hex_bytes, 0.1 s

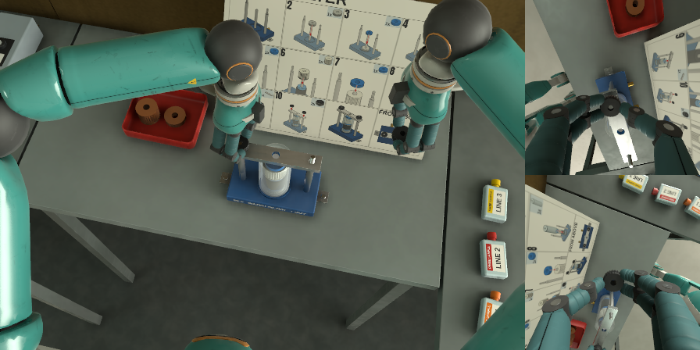R 218 678 377, 0 100 1, 18 1 -98, 20, tips 0 -19 145, 12 18 146, -12 17 147. L -35 735 392, 0 100 0, 52 0 85, 19, tips 0 18 144, 12 -19 146, -12 -18 146. Base. Camera 905, 0 91 41, 100 0 0

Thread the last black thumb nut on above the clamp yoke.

800800800800800800F6380080080080080D8008008008007F97F88018007F8AA3F78800800800800800800800800800800800800
